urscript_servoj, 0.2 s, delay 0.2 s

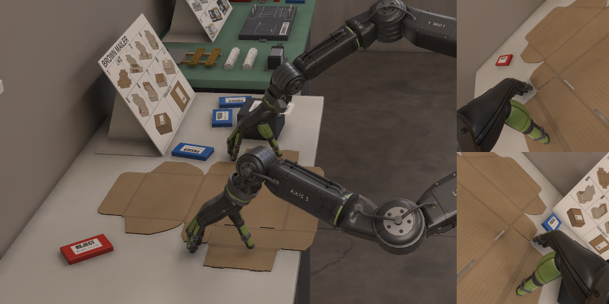R joints 100 30 -124 70 85 -41 44, 643 -216 820, -10 -2 -99, 99 6 -10, 96, tips 15 -12 123, 21 106 124, 3 109 124, -13 107 122, -28 104 102. L joints 60 21 -41 62 39 -75 16, 660 196 821, -11 -1 -99, -99 12 11, 96, tips 15 12 123, 21 -106 124, 3 -108 125, -13 -107 122, -28 -104 102. Torso joints 344. Base. Camera 401 1520 1724, 16 -88 -45, -99 -16 -4
servoj([1.7380, 0.5268, -2.1672, 1.2171, 1.4915, -0.7193, 0.7685]) # right
rq_move(0) # right
set_thumb([0.015, -0.012, 0.123]) # right
set_index([0.021, 0.106, 0.124]) # right
set_middle([0.003, 0.109, 0.124]) # right
set_ring([-0.013, 0.107, 0.122]) # right
set_little([-0.028, 0.104, 0.102]) # right
servoj([1.0483, 0.3708, -0.7186, 1.0843, 0.6877, -1.3039, 0.2849]) # left
rq_move(0) # left
set_thumb([0.015, 0.012, 0.123]) # left
set_index([0.021, -0.106, 0.124]) # left
set_middle([0.003, -0.108, 0.125]) # left
set_ring([-0.013, -0.107, 0.122]) # left
set_little([-0.028, -0.104, 0.102]) # left
set_torso([0.344])
set_base([0.000, 0.000, 0.0000])

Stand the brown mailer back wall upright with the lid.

servoj([1.7571, 0.5671, -2.1400, 1.3709, 1.3859, -0.7797, 0.9018]) # right
set_middle([0.005, 0.106, 0.126]) # right
servoj([0.9812, 0.4302, -0.7133, 1.2646, 0.6830, -1.3805, 0.3630]) # left
set_middle([0.004, -0.106, 0.125]) # left
set_base([0.000, 0.000, 0.0001])
